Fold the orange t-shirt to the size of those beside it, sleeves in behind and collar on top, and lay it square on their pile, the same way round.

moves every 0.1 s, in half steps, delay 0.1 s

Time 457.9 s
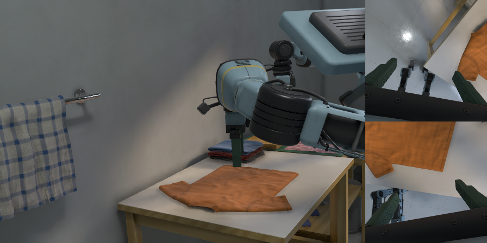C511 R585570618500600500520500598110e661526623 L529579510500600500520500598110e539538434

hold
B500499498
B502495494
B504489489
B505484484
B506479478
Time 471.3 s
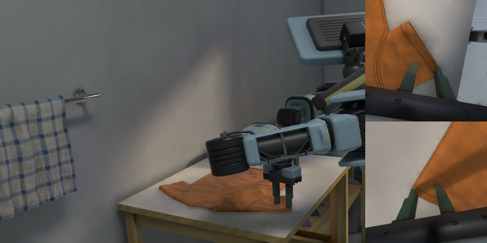C511 R594633633500600500402500482035e651567684 L568633558500600500567500425033e520572496

R500506500 L500506500
R500506500 L500506500
R500506500
R500506500 L500506500
R500506500
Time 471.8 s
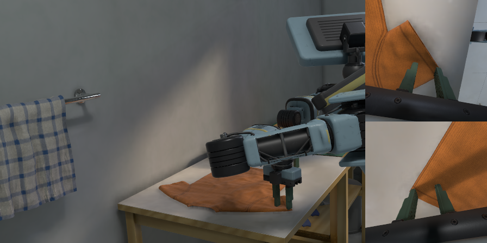C511 R594635633500600500402500482035e651568684 L568634558500600500567500425033e520573496

R500506500
R500508500 L500504500
hold
R500506500500500500496 L500506500498500499497
R498504499 L499506502
R497506498498500499494 L498504503500500500495
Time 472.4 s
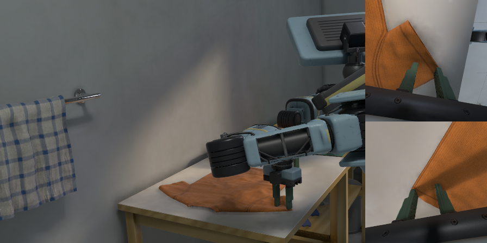C511 R594635633500600500402500482031e651568683 L567634558500600500567500425031e520573497

R496506499 L498504503
R496504499500500500496 L498504503500500500496
R494504498 L495506504
R494506501500500500496 L495504504498500499496
R494506501 L495504504
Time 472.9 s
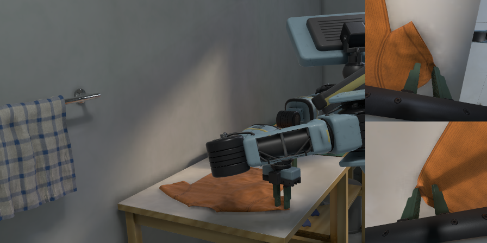C511 R593635632500600500402500482020e650569683 L567634559500600500567500425020e520573497

R494506501500500500495 L495506504500500500495
R493506500 L495506504
R496504499500500500496 L495504504500500500496
R496504499
R496506499498500499497 L497506505500500500497
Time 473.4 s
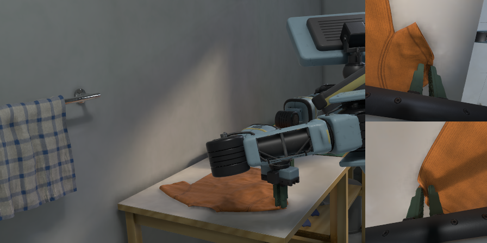C511 R592635632500600500402500482011e649569683 L566634560500600500567500425011e520573497

R493506500 L497506505
R494506501500500500495 L495504504500500500495
R496506499
L496506502
R497506501
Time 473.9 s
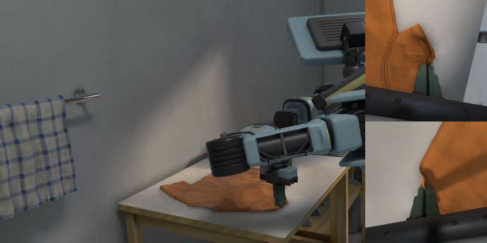C511 R591635632500600500402500482003e648569682 L565634561500600500566500425003e520573497

hold
hold
hold
R497502501498506499500 L496496502498498499500
R497498501497512498500 L494486505497496498500
R496496502496514495500 L493478507497494498500
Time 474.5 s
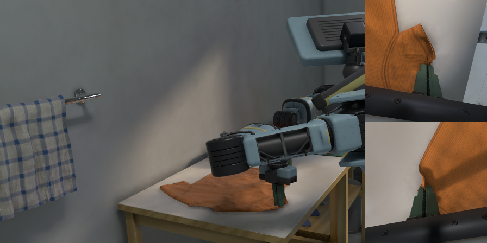C511 R590635632501600499401501485003e648569682 L565634561501600499567499426003e520573497

R498492503496516495500 L491472506498494496500
R498490503498518496500 L491468506498494496500
R495488504498520496500 L487466508498494496500
R495488504496520495500 L485466511496494495500
R495488504495522494500 L482464512496494495500
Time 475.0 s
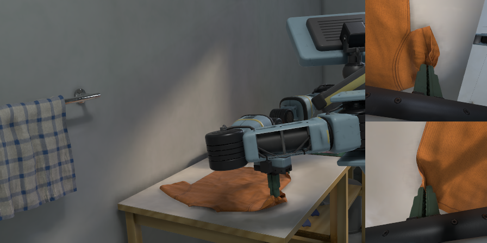C511 R589632633505600496400505503003e647568682 L562625563505600497571494430003e520568498

R495488504495524494500 L480462515496494495500
R492486504496524495500 L476462517496492495500
R491486506497524493500 L472464520495492494500
R491488506496526492500 L469464520495492494500
R490490508496526492500e496492499 L468468522496492495500e500478510
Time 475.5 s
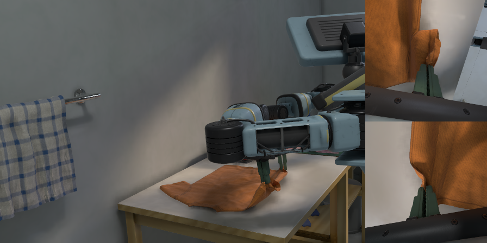C511 R587629634509599491403511522003e647568682 L556615567510599493575488435003e520564499

R490490508495528494500e498492499 L466470525496492495500
R487490508495528494500 L463474526495492494500
R487492508496528492500 L460478526495492494500
R487494508496528492500 L459484528496490495500
R487496508495528494500 L458490529497490493500
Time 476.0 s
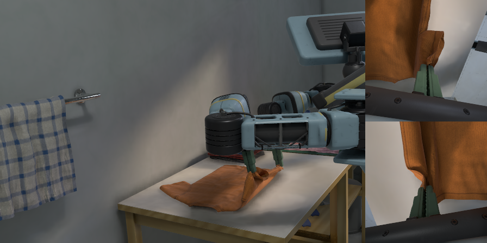C511 R584627636512598483413519546003e646567682 L546608574517598490579481442003e520560503

R489498509495528494500 L458498529496492495500
R488500511496528492500 L459504528495492494500
R486500510496528492500 L459510528495490494500
R487502508495528494500 L459516528496490495500
R487504508495528494500 L461522524496492495500
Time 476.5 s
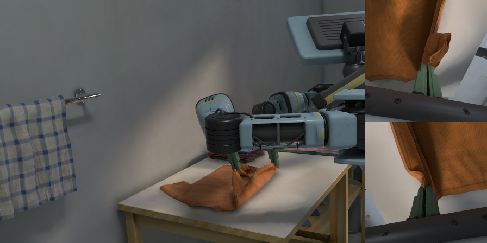C511 R580626639513596475431527567003e645568681 L534609582524596488582473450003e520561511

R489506509496528492500e496500499 L464524524496492495500
R490506508496528492500e497500501 L467528523496492495500e506508531
R491506506495526494500e500504500 L468532522496492495500
R491508506495526494500e504506501 L472532520496492495500
R493510507495526494500e500504500 L476536517496492495500
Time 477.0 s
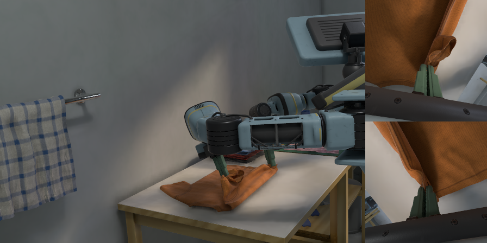C511 R578628640512594468450534579003e645569681 L526616588530594486584467457002e521564518

R494508505496524495500e500506500 L478534514496492495500
R495508504496522495500 L479532512498494496500
R496508502496520495500 L485532511498494496500
R496508502496520495500 L486532510498494496500
R496506502496518495500 L488528507498494496500
